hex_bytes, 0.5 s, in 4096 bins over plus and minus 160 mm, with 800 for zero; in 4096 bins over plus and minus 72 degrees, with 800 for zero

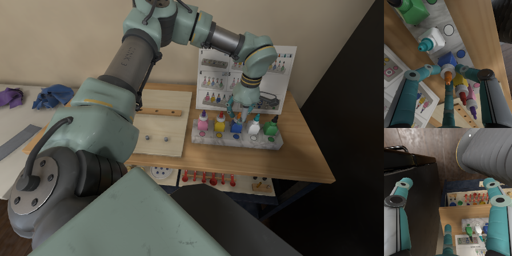R 394 280 -10, 0 100 0, -76 0 65, 142, tips 0 -82 147, 71 41 147, -71 41 147. L 180 427 430, 0 100 0, -11 0 -99, 32, tips 0 25 147, 19 -14 146, -22 -9 146. Base. Head 41 49. Camera 1402, 0 75 66, 100 0 0

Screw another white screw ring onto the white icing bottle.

7FF7FB8018008008000008008008008008008008008008004307B65068058083C499A80088A8018867D380078F7A0800800800800800800
